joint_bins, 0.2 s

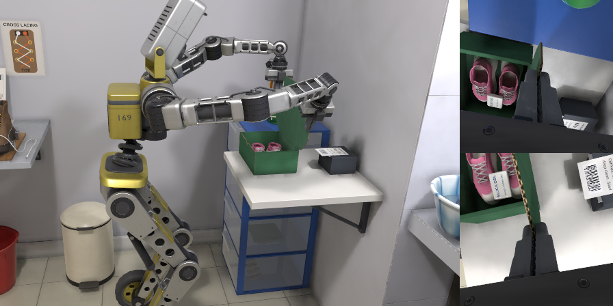R joints 103 28 -94 53 -55 85 -65, 582 -136 217, 0 50 -86, 100 2 1, 2. L joints 118 24 -120 53 -55 89 -67, 576 216 232, 2 -9 -100, 100 1 2, 2. Torso joints 344. Base. Camera -43 -1597 722, 21 90 -37, 98 -21 5

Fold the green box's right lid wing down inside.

130 135 127 143 126 119 141 1 130 131 128 133 129 126 139 0 128 128 128 128
